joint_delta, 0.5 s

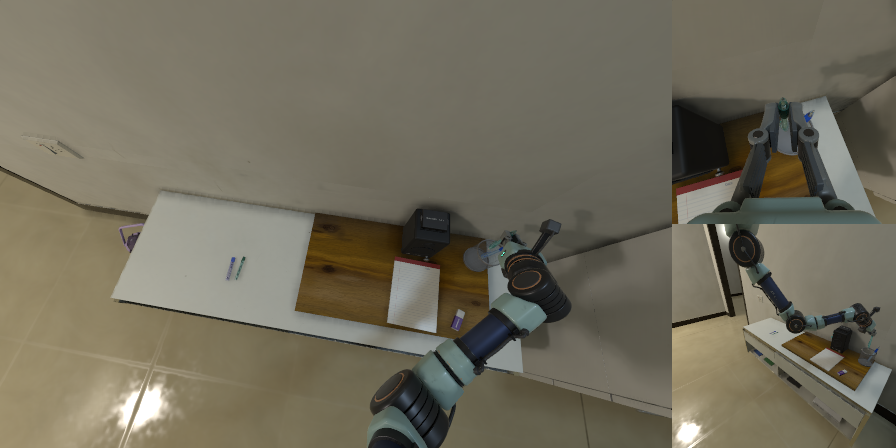R joints 43 27 78 21 -59 -32, 527 -398 240, 72 -25 -65, -28 -96 7, 10. Torso joints 47. Base. Camera 256 8 866, 36 6 -93, 16 -99 0

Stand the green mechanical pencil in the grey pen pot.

R498502338543656424490 B500500500
